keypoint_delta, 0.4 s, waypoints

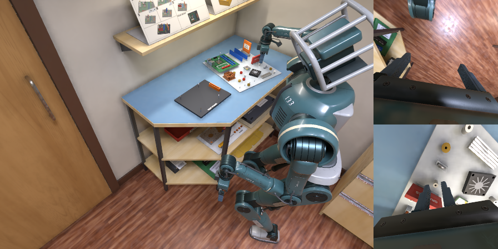R 480 845 1370, -1 100 1, -20 1 -98, 25. L 158 1027 541, 0 100 0, -31 0 -95, 110. Base. Camera 1697, -1 73 68, 100 2 0

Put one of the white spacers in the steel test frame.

R498523502500501499500500499 L500500500
